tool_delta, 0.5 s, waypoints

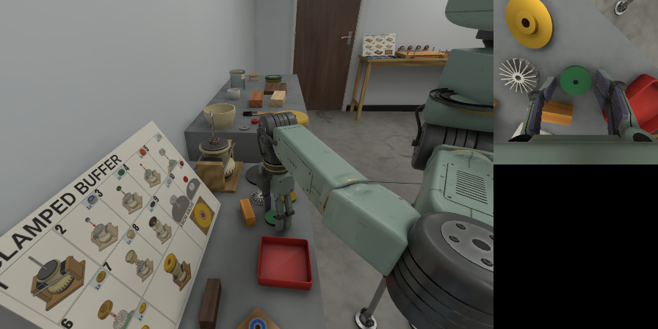R 59 449 474, 0 100 0, 45 0 -89, 67. Camera 470, -2 52 85, 100 4 0

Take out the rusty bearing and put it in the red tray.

R480408338500500500478
